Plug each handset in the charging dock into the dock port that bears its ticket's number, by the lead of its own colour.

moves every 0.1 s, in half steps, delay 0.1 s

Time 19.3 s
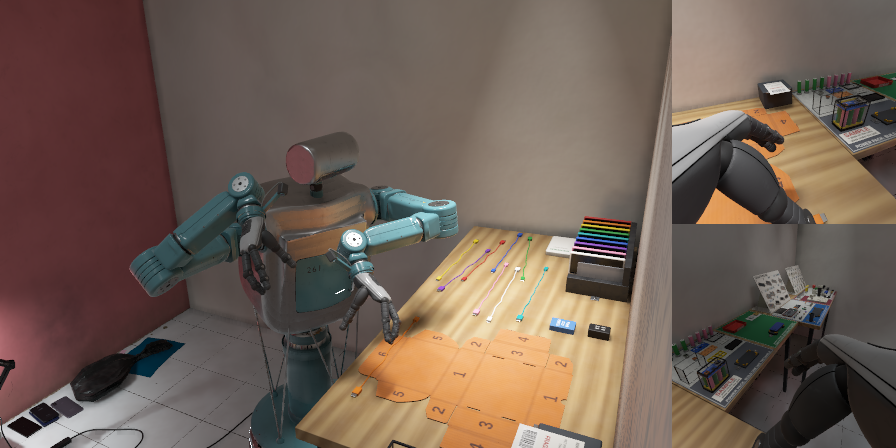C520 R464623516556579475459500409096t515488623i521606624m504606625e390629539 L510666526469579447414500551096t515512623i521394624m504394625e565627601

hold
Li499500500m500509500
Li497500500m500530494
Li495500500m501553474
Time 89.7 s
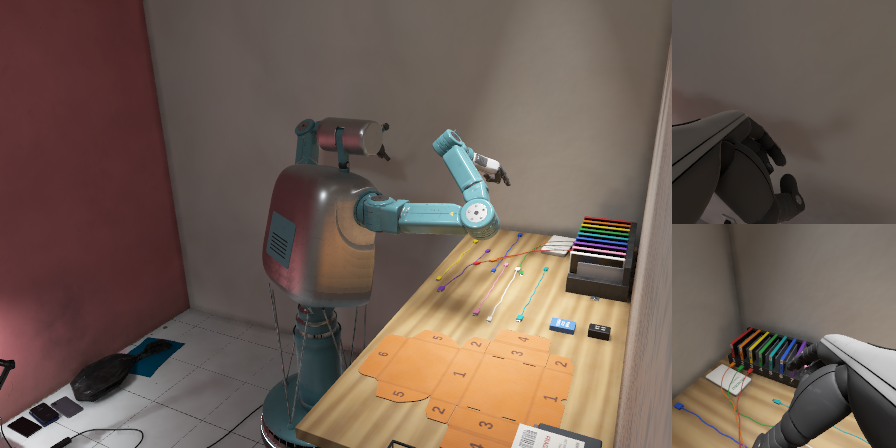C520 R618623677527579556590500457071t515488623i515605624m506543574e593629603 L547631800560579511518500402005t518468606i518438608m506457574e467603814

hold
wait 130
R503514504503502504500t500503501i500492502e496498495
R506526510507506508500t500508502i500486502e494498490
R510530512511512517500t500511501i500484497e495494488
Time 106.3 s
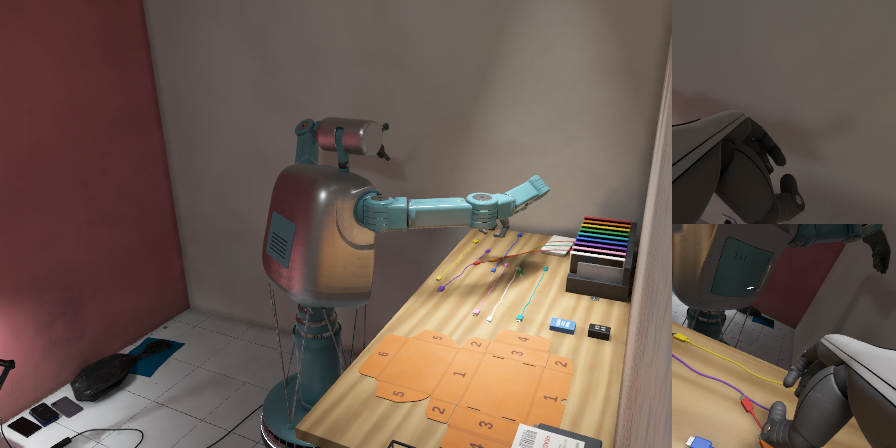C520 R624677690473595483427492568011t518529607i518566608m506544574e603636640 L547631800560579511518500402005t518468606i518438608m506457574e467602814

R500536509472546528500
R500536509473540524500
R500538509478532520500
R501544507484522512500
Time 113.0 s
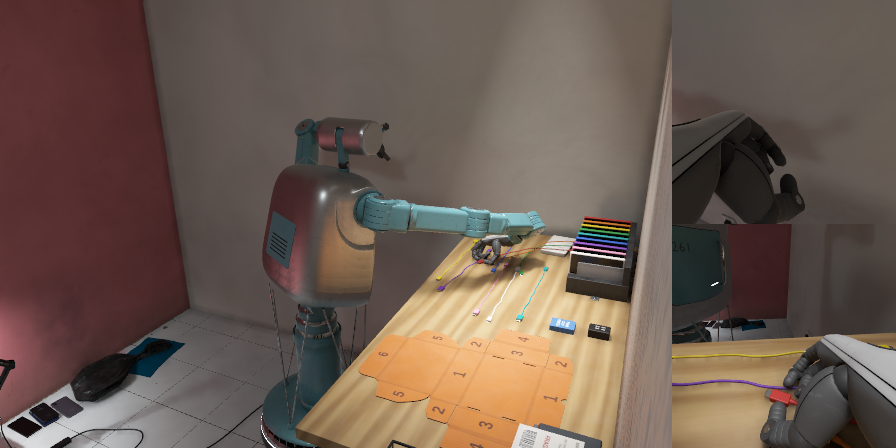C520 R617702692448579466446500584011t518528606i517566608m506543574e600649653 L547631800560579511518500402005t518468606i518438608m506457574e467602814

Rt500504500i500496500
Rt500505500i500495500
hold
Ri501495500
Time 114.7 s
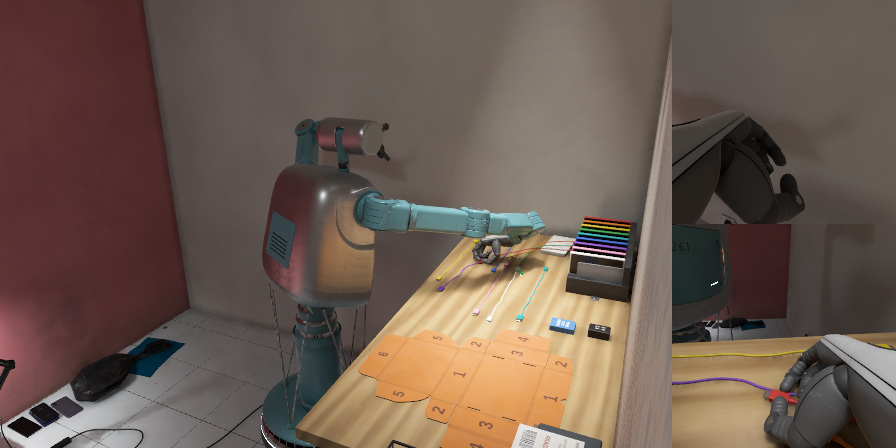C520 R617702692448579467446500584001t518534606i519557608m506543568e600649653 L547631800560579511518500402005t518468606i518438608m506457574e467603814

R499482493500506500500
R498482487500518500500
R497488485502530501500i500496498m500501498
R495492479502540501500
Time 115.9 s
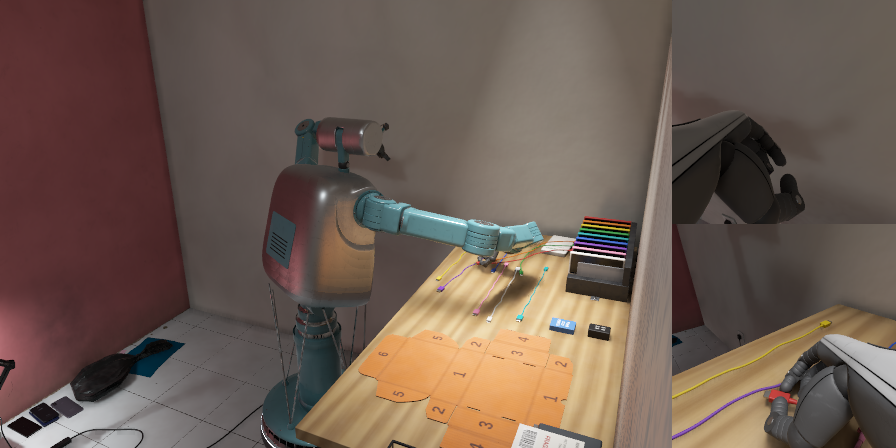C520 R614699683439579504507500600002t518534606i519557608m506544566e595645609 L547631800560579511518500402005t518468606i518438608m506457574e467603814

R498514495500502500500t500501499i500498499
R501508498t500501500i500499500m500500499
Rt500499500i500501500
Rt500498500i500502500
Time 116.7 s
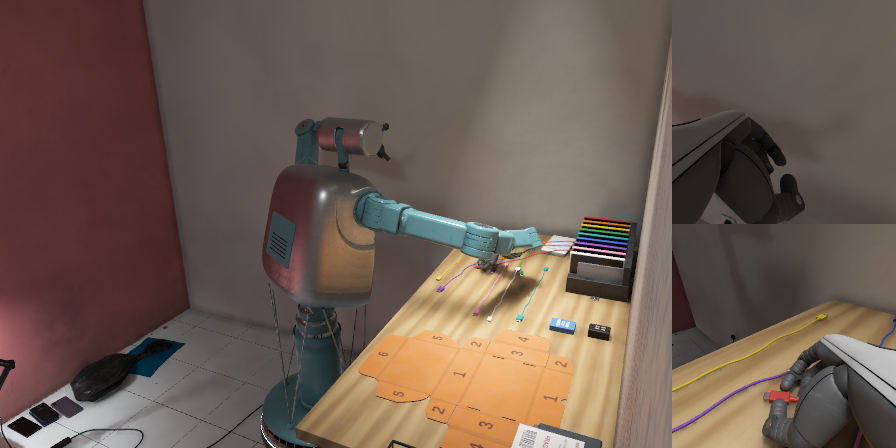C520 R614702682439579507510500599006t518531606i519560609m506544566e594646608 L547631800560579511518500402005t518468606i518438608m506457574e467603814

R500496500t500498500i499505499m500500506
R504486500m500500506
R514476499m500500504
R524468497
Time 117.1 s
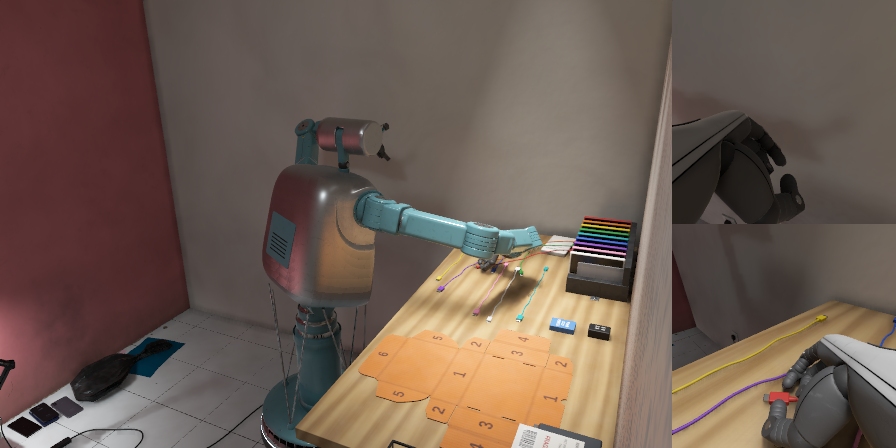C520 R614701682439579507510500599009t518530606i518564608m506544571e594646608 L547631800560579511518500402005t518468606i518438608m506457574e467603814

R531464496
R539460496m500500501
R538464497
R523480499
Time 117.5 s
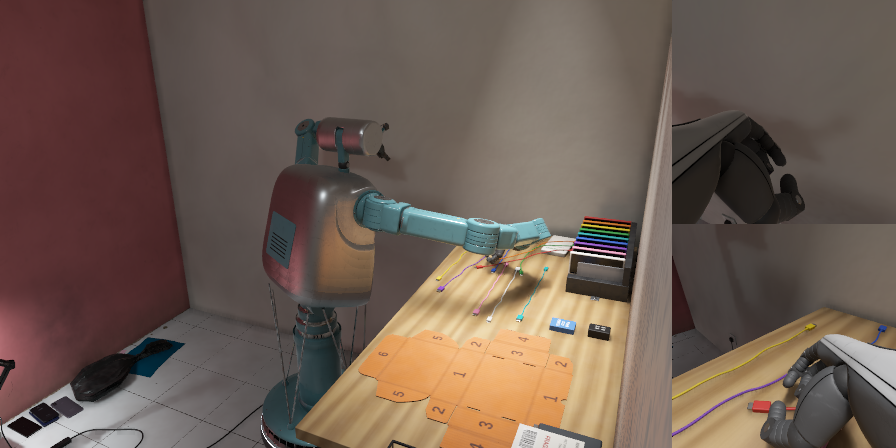C520 R621693681439579507510500599010t518529606i518565608m506543574e596644611 L547631800560579511518500402005t518468606i518438608m506457574e467603814

R507494499
hold
hold
R483516502500488500500
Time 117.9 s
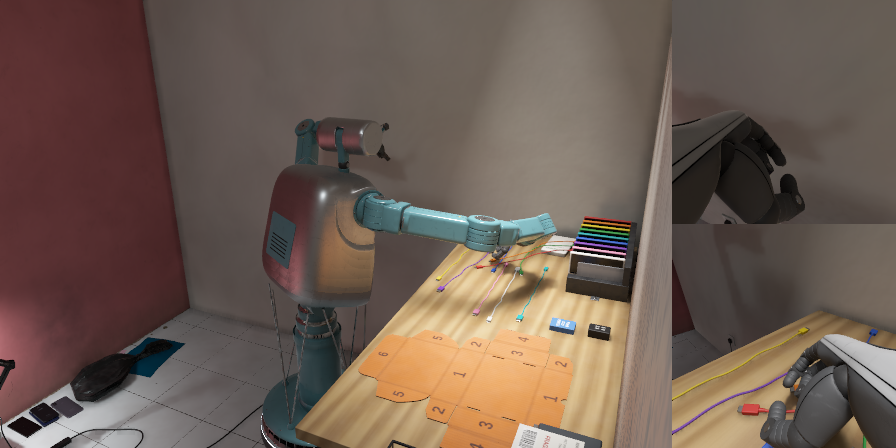C520 R624691681439579507510500599011t518529606i518565608m506544574e597643613 L547631800560579511518500402005t518468606i518438608m506457574e467603814

R468532505500476500500
R465538506500468500500
R472534506500466500500
R475534505498474499500
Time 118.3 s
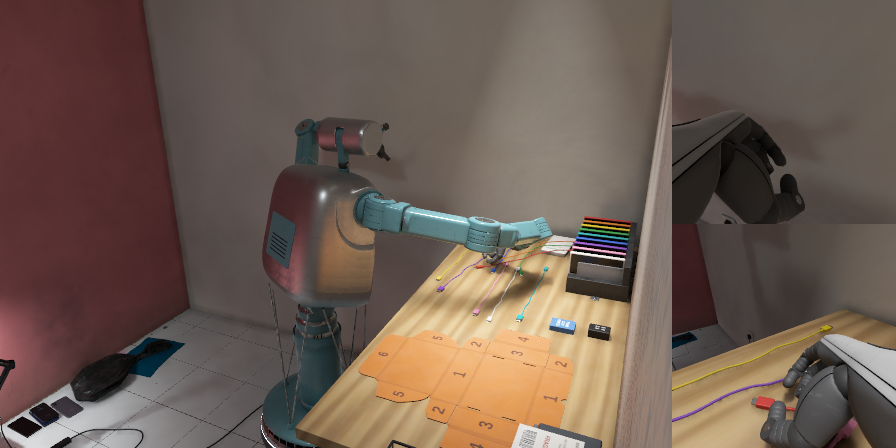C520 R618696681439579496493499600011t518529606i518565608m506544574e598645616 L547631800560579511518500402005t518468606i518438608m506457574e467603814

R478534504498484499500
R484526501500492500500
R491518500
hold
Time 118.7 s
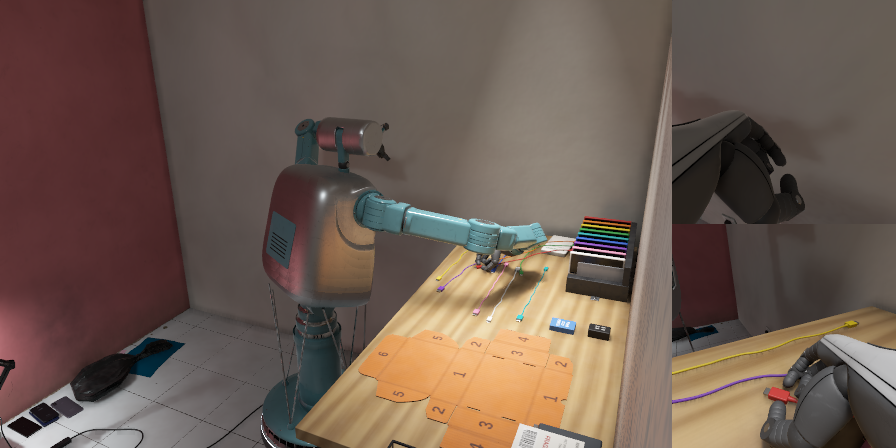C520 R614702682440579489482500598010t518529606i518565607m506544574e599648620 L547631800560579511518500402005t518468606i518438608m506457574e467603814

Rt499499500
Rt499503500i500498501
Rt499505500i500496501
hold
Ri500496500
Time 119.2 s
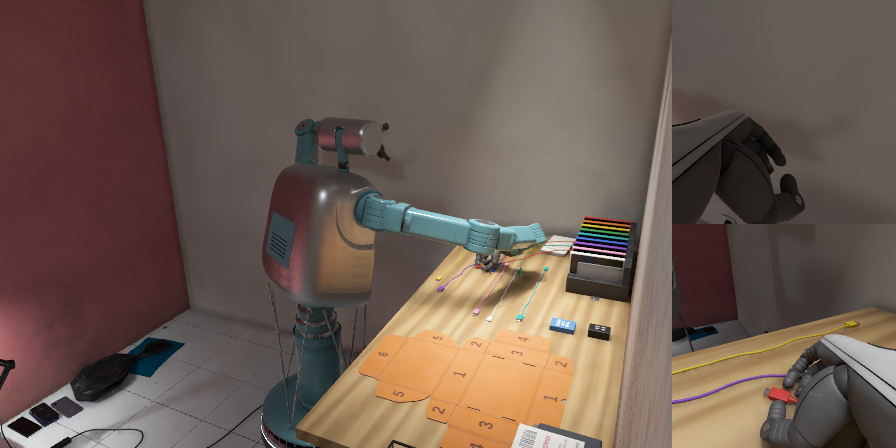C520 R614703682440579489482500598008t518530606i518564607m506544574e598648620 L547631800560579511518500402005t518468606i518438608m506457574e467603814

Ri500495500
Rt499502500
Ri500496501
Rt499499500i500500501
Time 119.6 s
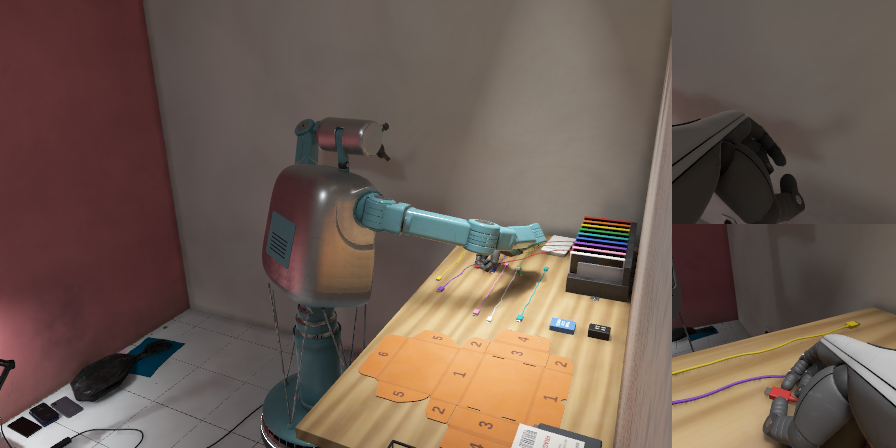C520 R614703682440579489482500598003t518533606i518559607m506544574e598648620 L547631800560579511518500402005t518468606i518438608m506457574e467603814

Rt500501499i501498499m500500499
Rt500503498i501497498m500500497
Rt500504498i501496498
Rt500505498i501495498m500500497
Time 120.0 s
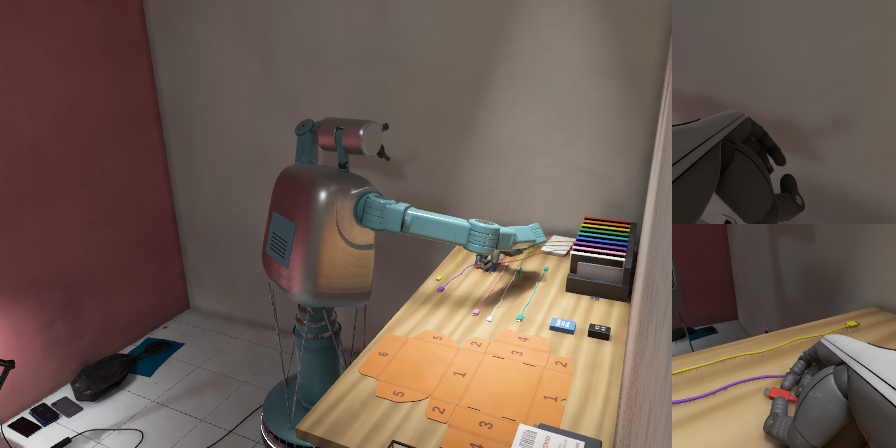C520 R614703682440579489482500598002t518534605i519558607m506544573e598648620 L547631800560579511518500402005t518468606i518438608m506457574e467603814

Rm500500497
Rm500500497
Ri500495498m500500497
hold
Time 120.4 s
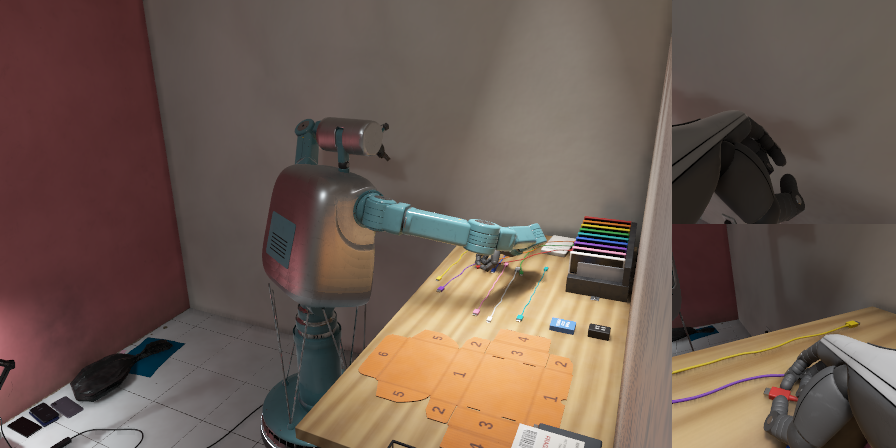C520 R614703682440579489482500598001t519535605i519558607m506544569e598648620 L547631800560579511518500402005t518468606i518438608m506457574e467603814

R500494500t500505498i500494498m500500497
R503484499m500500497
R504464500t500504499i501495498m500500497
R507448499t500502499i501497498m500500497
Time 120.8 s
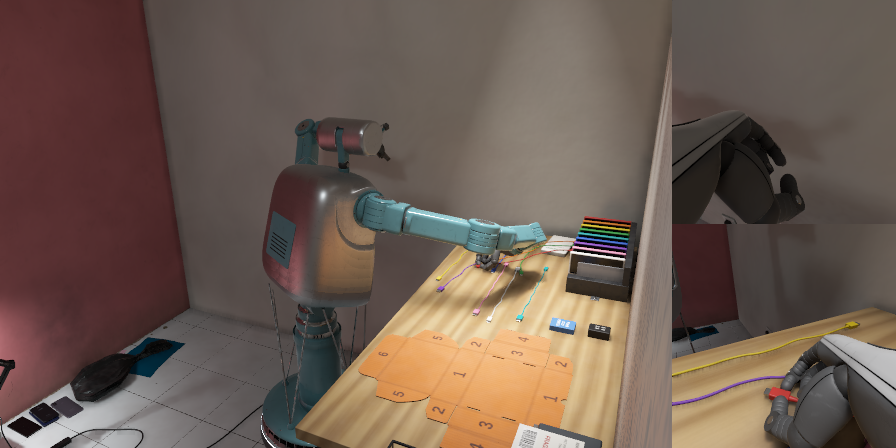C520 R614701682440579489482500598001t518534606i518558608m506544566e599648619 L547631800560579511518500402005t518468606i518438608m506457574e467603814

R512434502i501498499m500501499
R519426503i500498499m500501500
R524422506m500500502
R525428504
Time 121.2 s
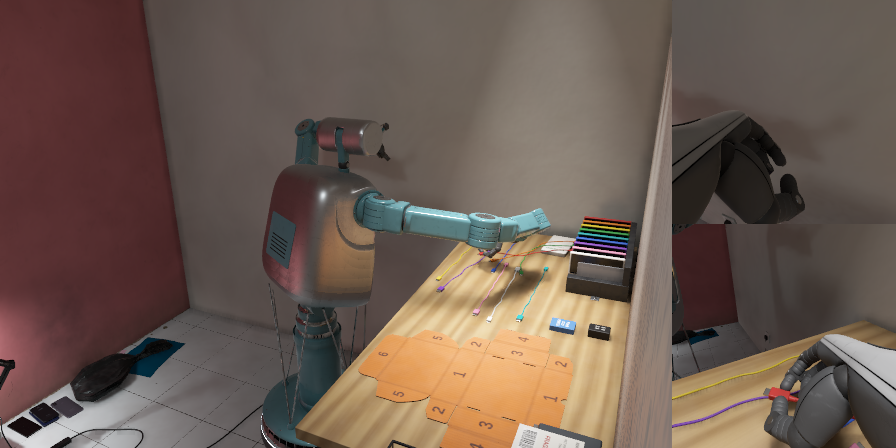C520 R617686682440579489482500598002t518534606i519558608m506544564e600641620 L547631800560579511518500402005t518468606i518438608m506457574e467602814

R517456502
R506484501
hold
hold
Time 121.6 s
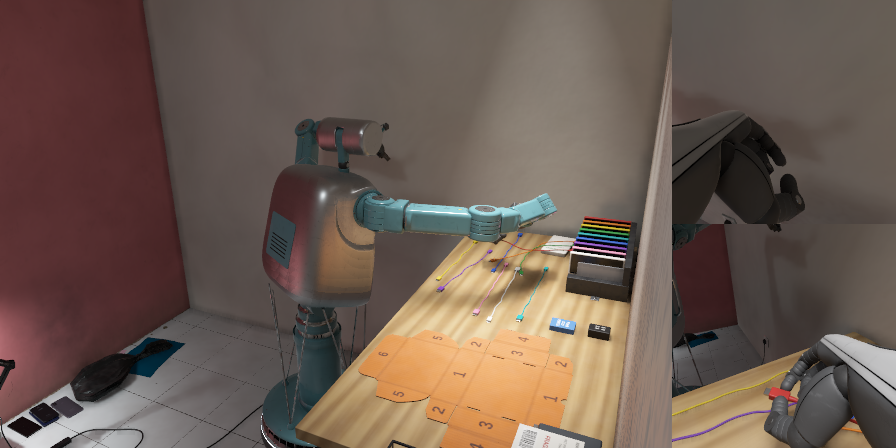C520 R620678683440579489482500598001t518534606i518558608m506544565e600639622 L547631800560579511518500402005t518468606i518438608m506457574e467603814

B502497504
B506487517
B513474535
B519463550
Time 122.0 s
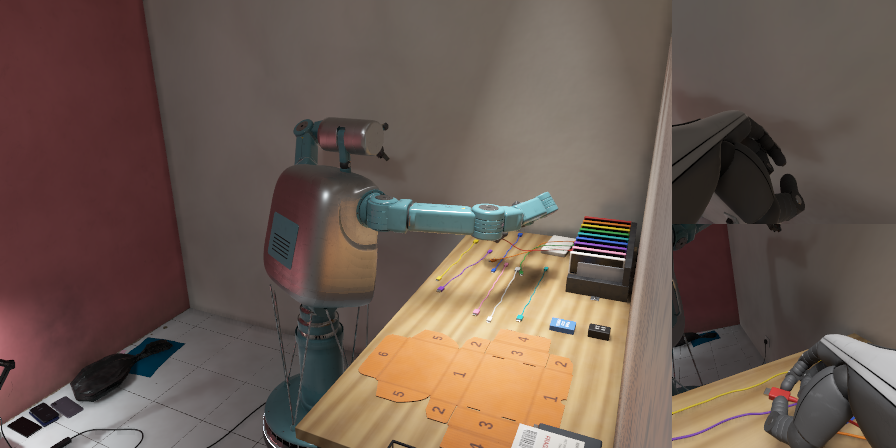C520 R623678686440579487478500598001t518534606i518558608m506544565e604639623 L546631800560579513521499402005t518468606i518438608m506457574e466603812

B522458559
B523457561
B521460555
B516469543
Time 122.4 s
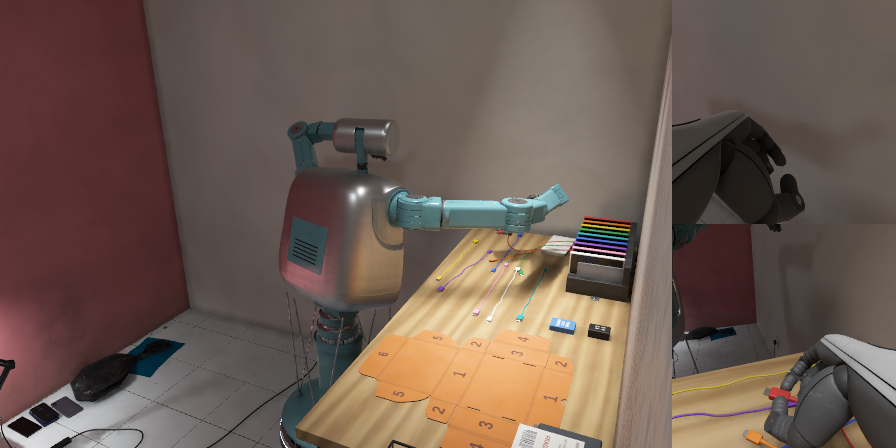C520 R639678704444579475460500591001t518534606i518558608m506544565e634639640 L541631801556579524540500408005t518468606i518438608m506457574e459603796

B510481527
hold
hold
Rt499501499
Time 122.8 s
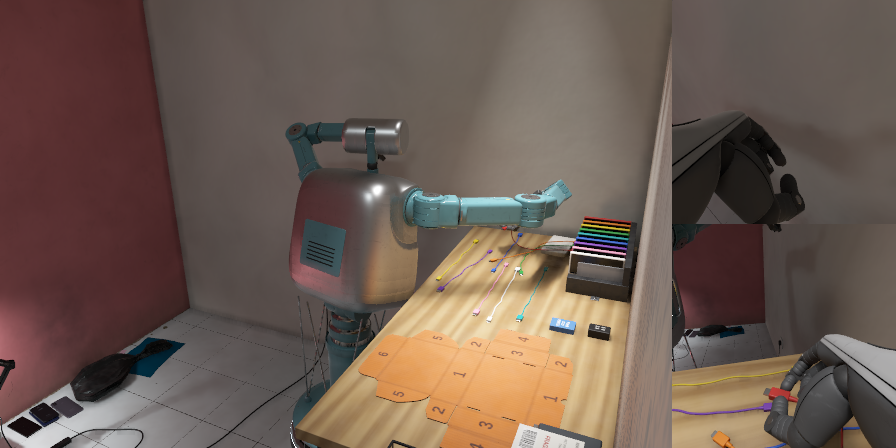C520 R642678709445579472455500589001t518534606i518558608m506544565e640639646 L540631801555579527544500410005t518468606i518438608m506457574e458603792

hold
hold
hold
R518498505499498493500
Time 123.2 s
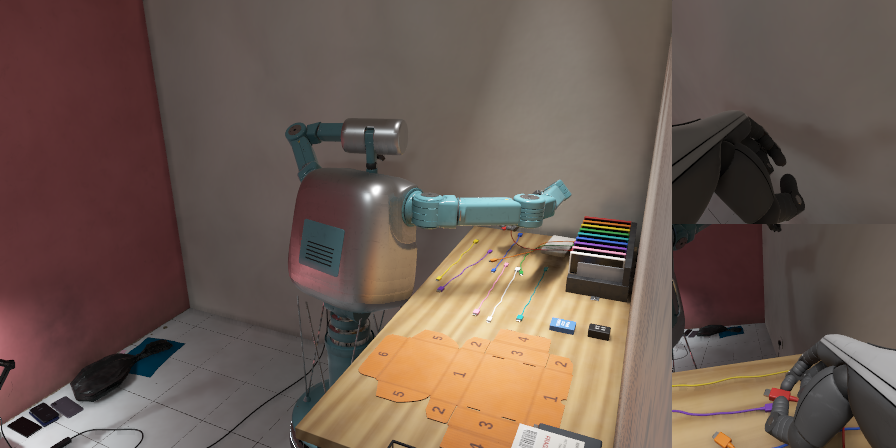C520 R642678709445579473455500590001t517534605i518558608m506544565e640639645 L539631801555579527544500410005t518468606i518438608m506457574e458603793

R536498508499496484500
R542496511499492472500
R542496511497488462500
R542496511497484451500i501497498
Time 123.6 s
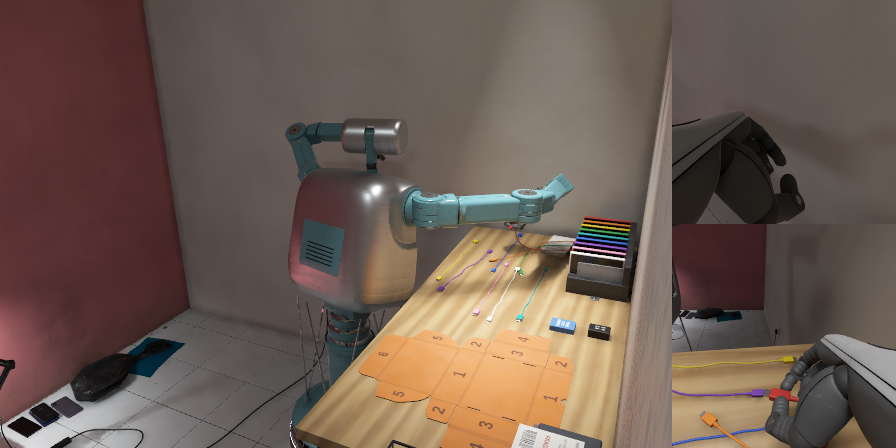C520 R649678710458586470452507588001t517534605i518558608m506544565e639637650 L539631801555579527544500410005t518468606i518438608m506457574e458603793

R544496512497480446500t500501500
R544496512498476444500
R542496511498472444500
R540496510495470445500
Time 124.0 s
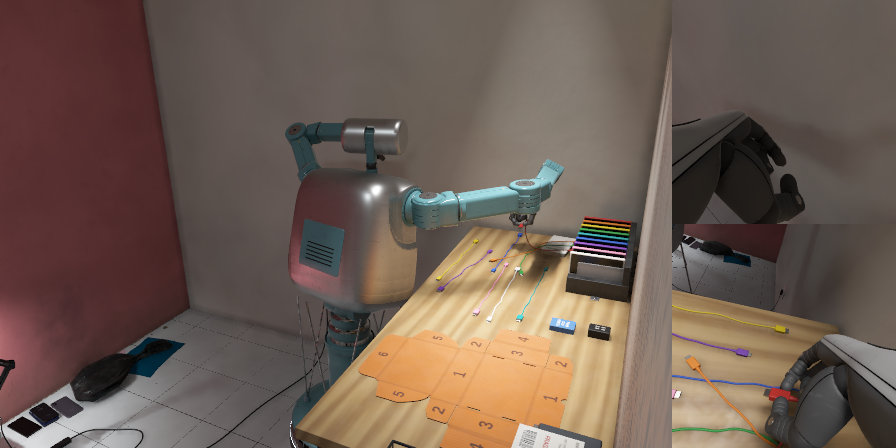C520 R660678712499594465446529579002t517534606i519558607m506544566e639630653 L539631801555579527544500410005t518468606i518438608m506457574e458602793

R537496511494468447500
R537496511493466449500
R537498511495462450500
R537498511494460452500
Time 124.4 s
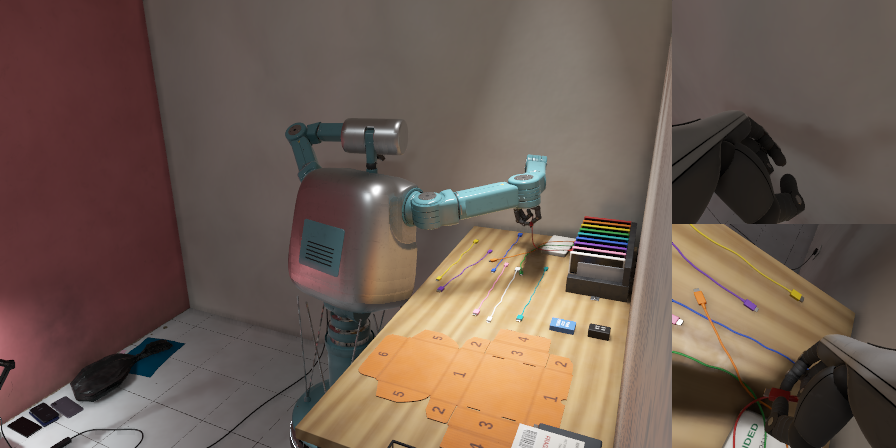C520 R671676715547582468445556562002t517534606i519558607m506544566e638625653 L539631801555579527544500410005t518468606i518438608m506457574e458602793

R536498508491460452500
R536498508490460451500
R536500508489460453500
R536498508488458455500
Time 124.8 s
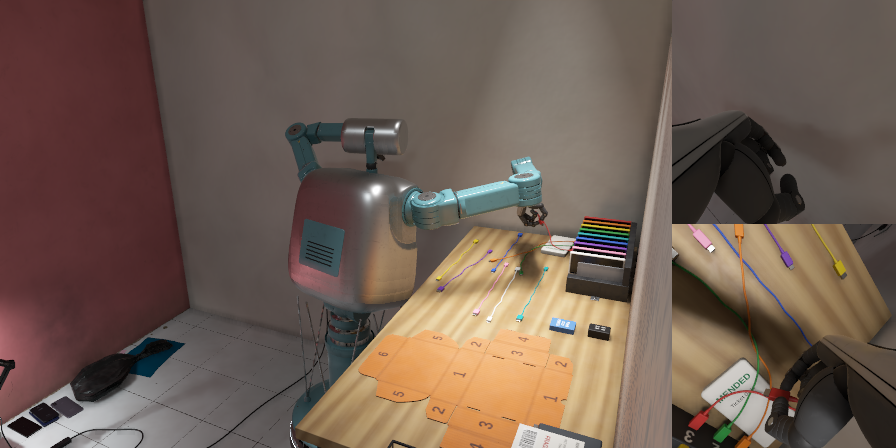C520 R680675717577561480451576544002t517534606i519558607m506544566e639624652 L539631801555579527544500410005t518468606i518438608m506457574e458603793

R535498507487456457500e500496482
R535500507487456457500e501498480
R536500508484456458500e501502480
R540500510484456458500
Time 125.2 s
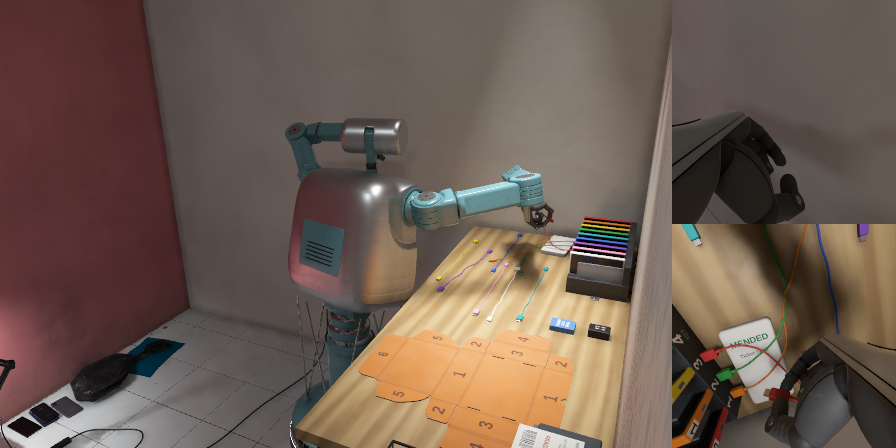C520 R688674720595532503468592522002t517534606i519558607m506544566e639623648 L539631801555579527544500410005t518468606i518438608m506457574e458602793

R541498508483456459500
R544504503483460464500t500502499i500497499
R546510502485466469500
R551520498489476478500
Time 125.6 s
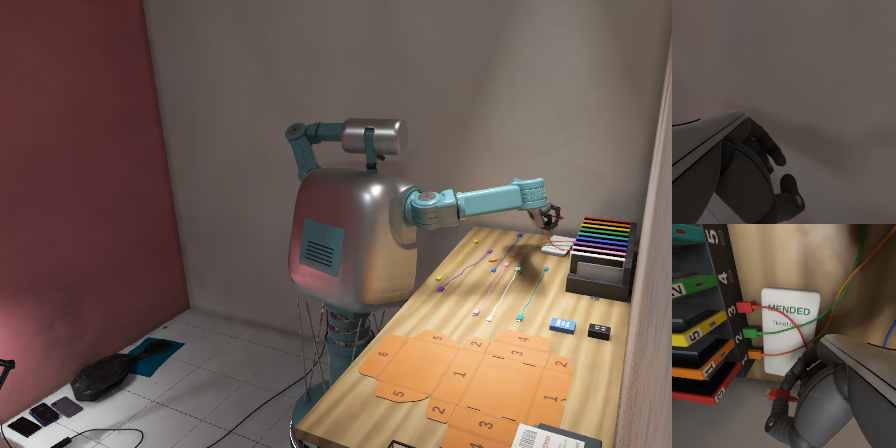C520 R697673722595507530492600504002t517534606i519558608m506544566e639626644 L539631801555579527544500410005t518468606i518438608m506457574e458603793

R552528491496486486500
R545530488498494495500t501503499
R533528488i501496498m500501499
R521520491t500502499i500497498
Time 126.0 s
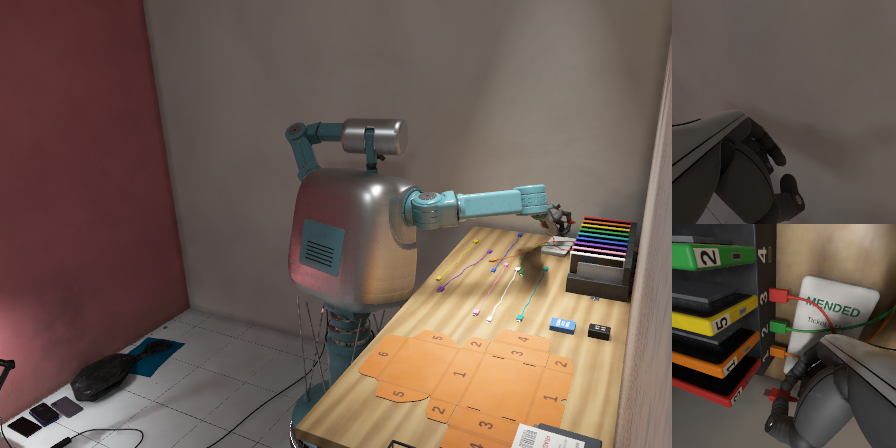C520 R707679721592500539500600500002t518534606i518558608m506544566e640630643 L539631801555579527544500410005t518468606i518438608m506457574e458603793

R513512493e500498504
R506506497i500498499m500500501e499496502
hold
hold
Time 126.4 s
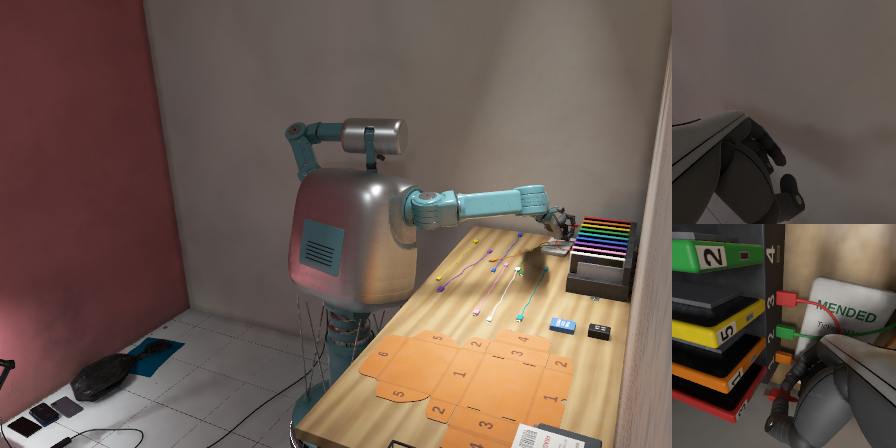C520 R709681720592500539500600500002t518534606i518558608m506545565e640631643 L539631801555579527544500410005t518468606i518438608m506457574e458602793

hold
hold
R506498497505502507500
R513498493509504514500
R511498492506502510500
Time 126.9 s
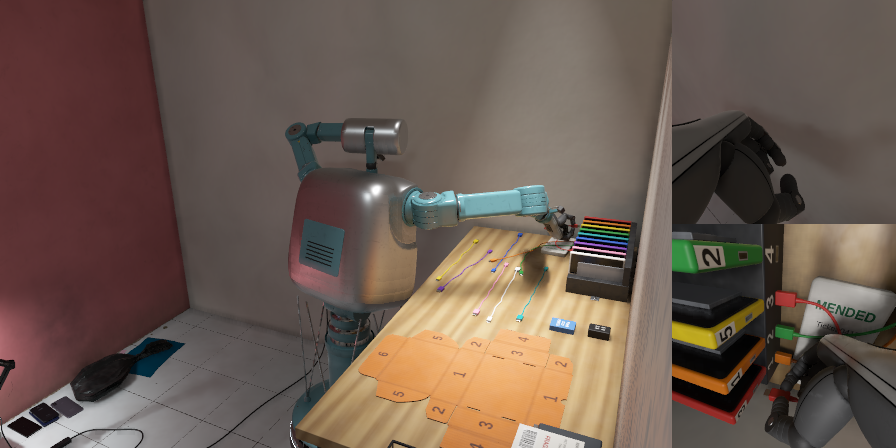C520 R710681720592502538498600501002t517534606i518558608m506545566e640631643 L539631801555579527544500410005t518468606i518438608m506457574e458602793

R507500495
hold
R504500497
R504500497
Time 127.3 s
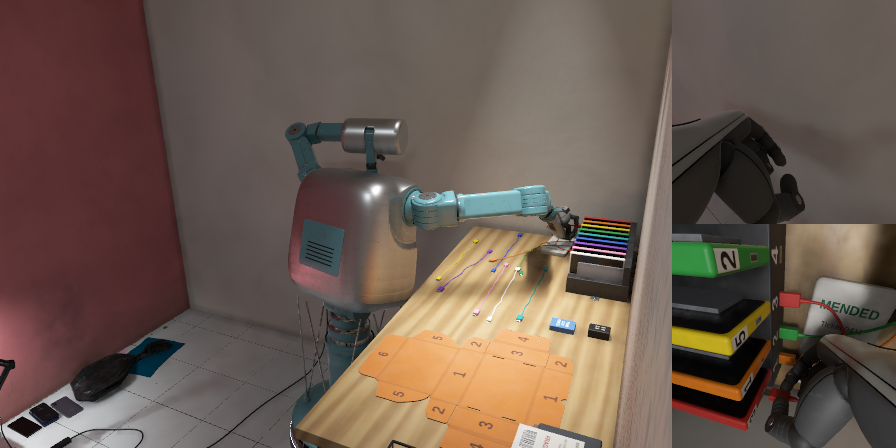C520 R712681719593505538493600504002t517534606i518558608m506545566e640630642 L539631801555579527544500410005t518468606i518438608m506457574e458602793

R506500497
hold
hold
Rt501502499i501496498
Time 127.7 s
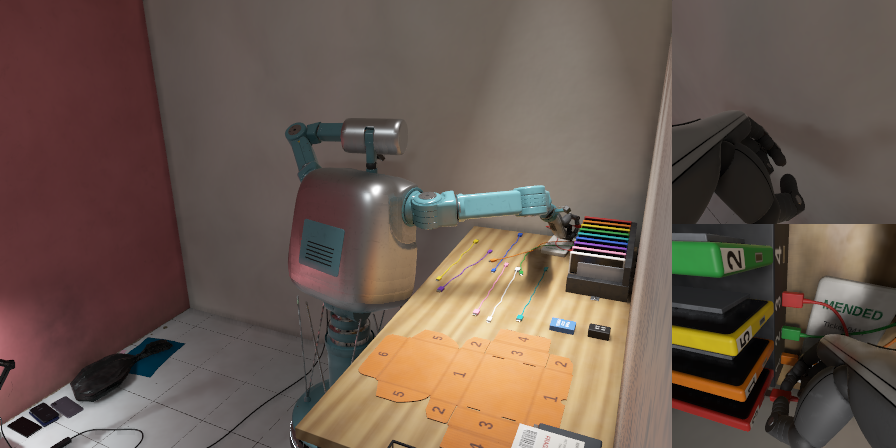C520 R712681718593505538493600504002t517534606i518558608m506545566e640630642 L539631801555579527544500410005t518468606i518438608m506457574e458602793

Rt501503499m500500499
Rt501505498i501493497
R502500496502500501500t502513493i503487492m500499500
Rt503521487i504480486
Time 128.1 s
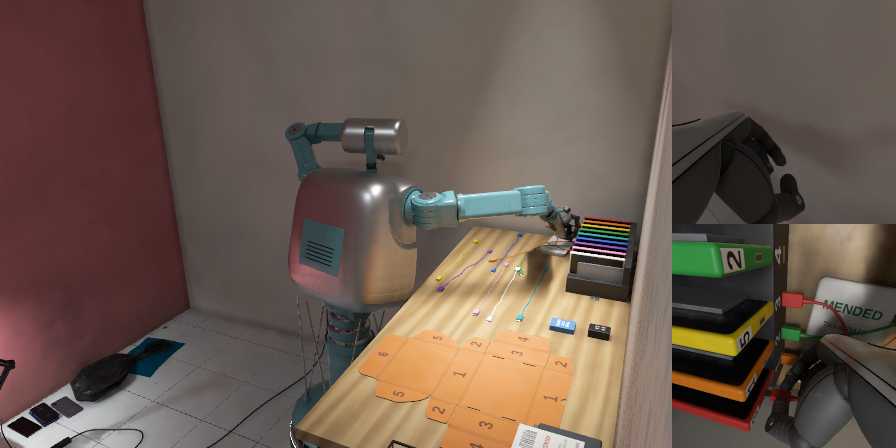C520 R712681718593505538493600504002t517534606i518558608m506545565e640630642 L539631801555579527544500410005t518468606i518438608m506457574e458602793

Rt504525483i506477482m500500499
R501502498501500503500t504526483i506476482
R505502496502500508500i506476481m500501498
R506502494506500510500
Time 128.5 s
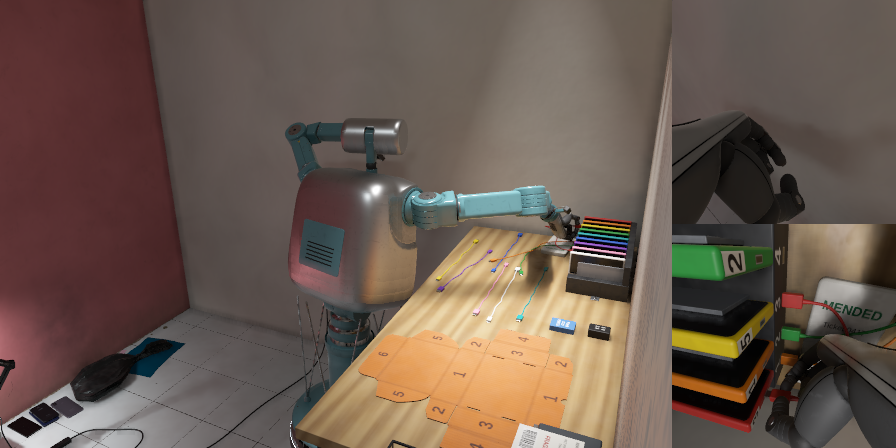C520 R712681718592505538492600505001t517535606i518558608m507544564e640630642 L539631801555579527544500410005t518468606i518438608m506457574e458602793

R505502496502502501500t505526482
R506504497496502491500
R506504497
R506502494498500499500
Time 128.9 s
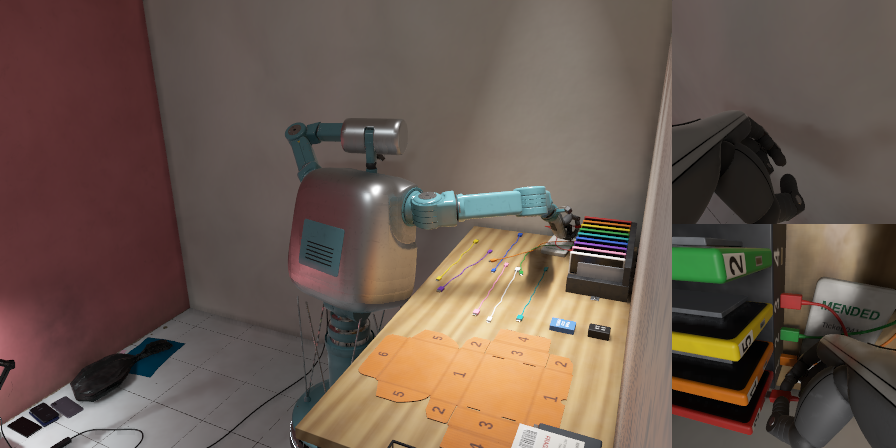C520 R712681718593506538492600505001t517535606i518558608m507545563e640631642 L539631801555579527544500410005t518468606i518438608m506457574e458602793

R506500494506500514500
R507498495514500525500
R507498495511500522500
R507502495505502507500
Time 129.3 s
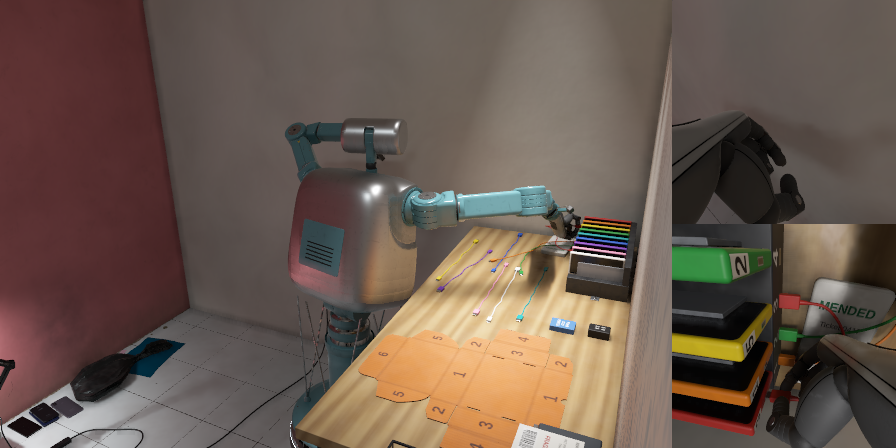C520 R712681718592512538484598509001t517535606i518558608m507545563e640630641 L539631801555579527544500410005t518468606i518438608m506457574e458602793

R507506495494502490500
R507508495488500480500e502502510
R507506495493500487500e501496507
R507502495502502501500
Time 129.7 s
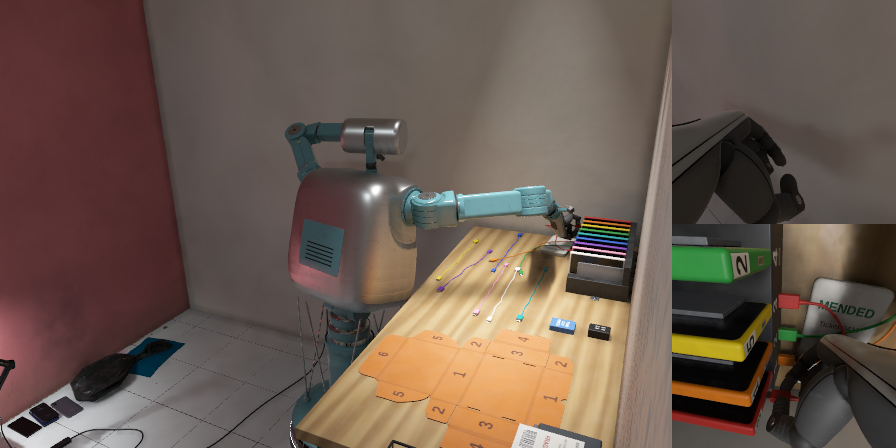C520 R713681718592509538487599507001t517535606i518558608m507545563e640630641 L539631801555579527544500410005t518468606i518438608m506457574e458603793

hold
R508502493501500503500
hold
hold
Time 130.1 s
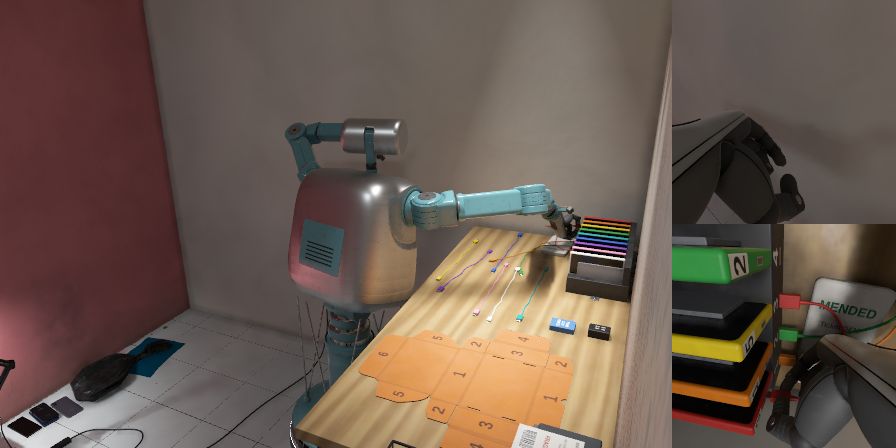C520 R713681718592509538487599508001t517535606i518558608m507545563e640629641 L539631801555579527544500410005t518468606i518438608m506457574e458603793

R507502495
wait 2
R507502495497502496500
R507504495494502490500
R507504495493500487500
